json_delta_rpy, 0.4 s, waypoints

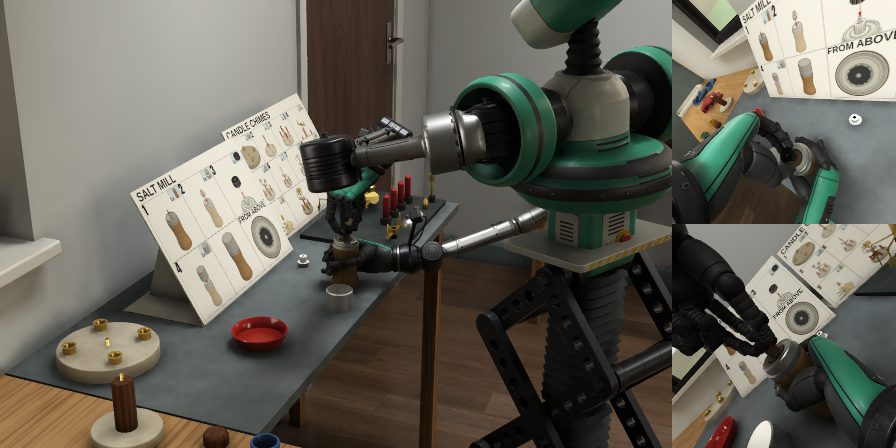R 426 284 65, 2 100 -10, 100 -2 5, 0, tips 16 36 121, 20 59 123, 4 42 118, -12 52 119, -28 90 109. L 423 245 139, 0 0 -100, -19 -98 0, 18, tips 15 -28 124, 24 -61 126, 6 -60 126, -10 -42 56, -22 -42 51. Base. Camera -1098 1409 899, 75 -56 -37, -60 -80 0

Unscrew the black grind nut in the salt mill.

{"right": {"position": {"x": 0.4, "y": 0.4, "z": 0.3}, "rotation": {"roll": -0.4, "pitch": 0.0, "yaw": 0.0}, "thumb": {"thumb_x": 3.7, "thumb_y": 29.5, "thumb_z": -12.3}, "index": {"index_x": -0.5, "index_y": -14.3, "index_z": -4.1}, "middle": {"middle_x": 0.9, "middle_y": -2.6, "middle_z": -1.6}, "ring": {"ring_x": 0.2, "ring_y": -1.1, "ring_z": -0.4}, "little": {"little_x": 1.0, "little_y": 1.0, "little_z": 0.0}}, "left": {"position": {"x": 0.1, "y": -0.5, "z": -0.5}, "rotation": {"roll": 0.1, "pitch": 0.1, "yaw": -17.3}, "grip": 0.25, "thumb": {"thumb_x": 0.0, "thumb_y": 3.4, "thumb_z": 0.1}, "index": {"index_x": -0.8, "index_y": -3.5, "index_z": 0.2}, "middle": {"middle_x": -0.1, "middle_y": -3.2, "middle_z": 0.1}, "ring": {"ring_x": -0.4, "ring_y": 0.5, "ring_z": 0.7}, "little": {"little_x": 0.3, "little_y": 0.0, "little_z": -0.1}}}
